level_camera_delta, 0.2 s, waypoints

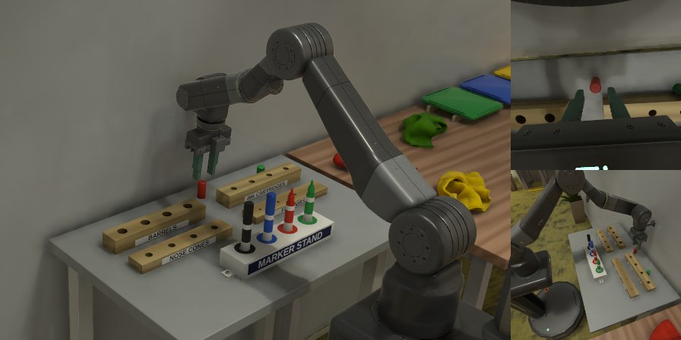R -56 887 1756, -6 100 6, 69 0 72, 38. Base. Camera 960, 4 44 90, 100 -8 0

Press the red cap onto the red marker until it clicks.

R500500501500500500500 B500500500
